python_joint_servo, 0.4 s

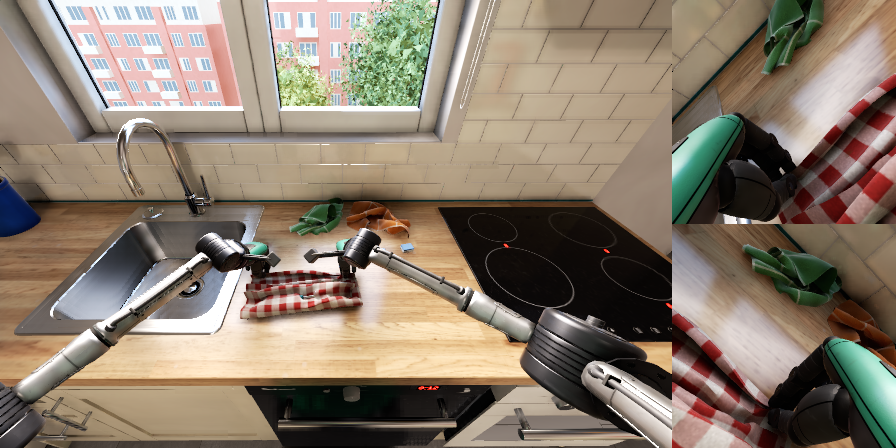R joints 47 21 -66 82 21 -63 52, 549 -23 166, 2 0 -100, 99 14 2, 0, tips 14 36 125, 20 48 125, 5 48 126, -12 47 121, -28 49 110. L joints 30 39 -42 93 29 -57 31, 539 201 164, 2 0 -100, -99 14 -2, 0, tips 17 -46 121, 21 -58 125, 4 -53 124, -12 -51 122, -27 -52 109. Torso joints 403. Base. Head 0 39. Camera 89 0 713, 77 0 -64, 0 -100 0
right.servo_j([0.827, 0.360, -1.152, 1.423, 0.359, -1.100, 0.908])
right.gripper.move(0.000)
right.move_thumb(0.014, 0.036, 0.125)
right.move_index(0.020, 0.048, 0.125)
right.move_middle(0.005, 0.048, 0.126)
right.move_ring(-0.012, 0.047, 0.121)
right.move_little(-0.028, 0.049, 0.110)
left.servo_j([0.520, 0.689, -0.739, 1.617, 0.506, -1.002, 0.536])
left.gripper.move(0.000)
left.move_thumb(0.017, -0.046, 0.121)
left.move_index(0.021, -0.058, 0.125)
left.move_middle(0.004, -0.053, 0.124)
left.move_ring(-0.012, -0.051, 0.122)
left.move_little(-0.027, -0.052, 0.109)
torso.move(0.403)
base.move(0.000, 0.000, 0.000)
head.move(0.001, 0.680)

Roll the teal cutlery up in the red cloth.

right.servo_j([0.825, 0.362, -1.153, 1.422, 0.359, -1.098, 0.908])
right.move_thumb(0.017, 0.063, 0.114)
right.move_index(0.019, 0.036, 0.119)
right.move_middle(0.005, 0.041, 0.122)
right.move_ring(-0.012, 0.047, 0.122)
right.move_little(-0.028, 0.050, 0.110)
left.servo_j([0.523, 0.687, -0.742, 1.611, 0.510, -1.012, 0.531])
left.move_thumb(0.018, -0.059, 0.116)
left.move_index(0.020, -0.045, 0.120)
left.move_middle(0.004, -0.049, 0.122)
left.move_ring(-0.012, -0.050, 0.122)
left.move_little(-0.028, -0.053, 0.109)
head.move(0.003, 0.681)
